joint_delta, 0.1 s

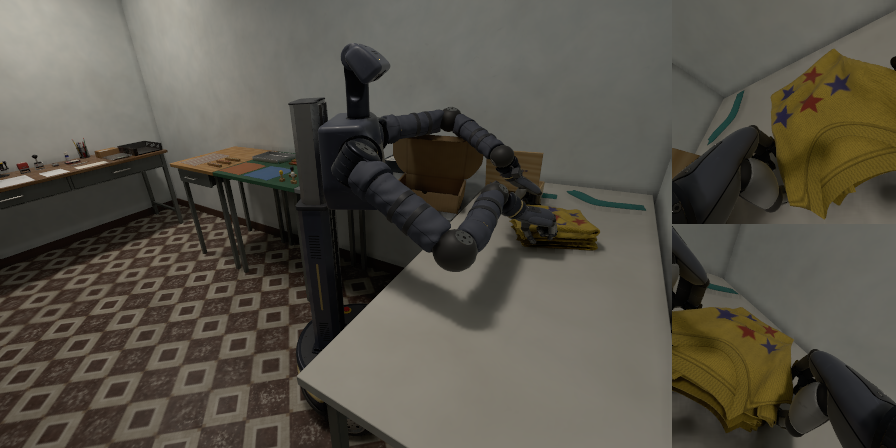R joints 57 34 -72 108 14 -71 76, 602 -80 42, 30 13 -95, 95 -2 30, 17, tips 13 24 124, 15 69 125, 6 43 75, -10 40 66, -22 39 60. L joints 94 31 -108 96 56 -64 81, 605 113 43, -5 0 -100, -100 -6 5, 17, tips 13 -24 124, 15 -69 125, 6 -44 75, -10 -40 66, -22 -39 59. Torso joints 598. Base. Camera 210 -1091 561, -21 88 -42, 98 20 -8

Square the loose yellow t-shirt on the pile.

R500498500500501499501499t506500500i500500500m500500499r500500500l500500500 L500500501500501501501501t508500500i500500500m500500500r500500500l500500500
